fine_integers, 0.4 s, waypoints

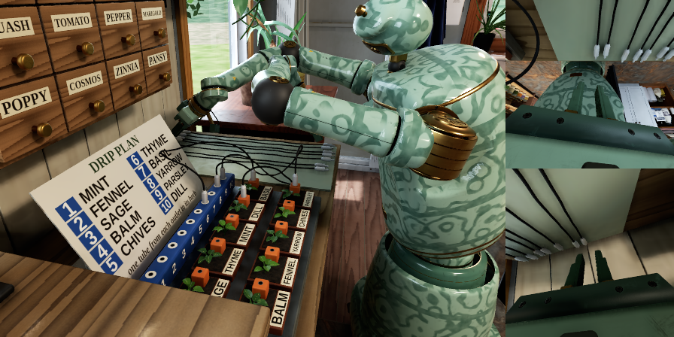R 809 -158 59, 69 -9 -72, 19 98 5, 21. L 355 -89 101, -54 6 -84, -31 -94 13, 21. Base. Camera 422 882 463, 11 -89 -44, -99 -12 -1
80872,-15826,5940,2493,23576,-284,2077,35488,-8880,10083,29304,-5294,-8710,2125,0,0,0

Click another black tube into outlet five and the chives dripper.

86037,-17862,4133,1737,23186,-578,2077,35421,-10523,4428,29107,-2395,-12701,2125,16,-8,1
